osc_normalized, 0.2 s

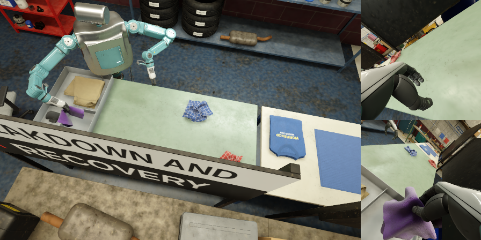R 489 -420 273, -1 -1 -100, 63 77 -2, 1, tips 23 42 123, 22 60 126, 5 56 125. L 393 251 144, 0 0 -100, -100 1 0, 46, tips 15 -16 124, 21 -77 125, 4 -77 125. Base. Camera 1477 -52 1585, -40 23 -89, 41 91 5

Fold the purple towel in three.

[-0.022, -0.147, -0.007, 0.016, -0.008, 0.051, 1.00, 0.000, 0.000, 0.000, 0.000, 0.000, 0.000, 0.000, 0.000, 0.000, 0.000, 0.000, 0.000, 0.000, 0.000, 0.000, 0.04, 0.000, 0.000, 0.000, 0.000, 0.000, 0.000, 0.000, 0.000, 0.000, 0.000, 0.000, 0.000]
